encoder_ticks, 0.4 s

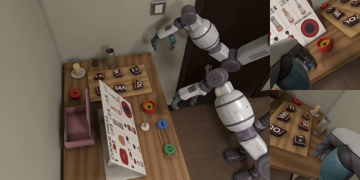R joints 38 21 22 111 17 -102 -2, 653 -499 1019, -1 1 -100, 97 -22 -1, 74, tips 22 10 153, 30 104 155, 6 104 155. L joints 58 12 -57 110 12 -102 59, 633 -118 962, -1 -1 -100, -100 1 1, 66, tips 21 -15 153, 30 -101 155, 6 -101 154. Torso joints 525. Base. Camera 1018 531 2022, -11 -59 -80, -98 18 0
2478,2283,2293,3311,2246,892,2021,74,22,10,153,30,104,155,6,104,155,2711,2182,1405,3295,2180,890,2717,66,21,-15,153,30,-101,155,6,-101,154,525,0,0,2048

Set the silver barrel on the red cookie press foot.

2607,2287,2232,3136,2170,962,2050,70,22,12,152,30,103,155,6,102,155,2711,2181,1405,3295,2181,890,2717,66,21,-14,153,30,-101,155,6,-101,154,525,0,0,2048
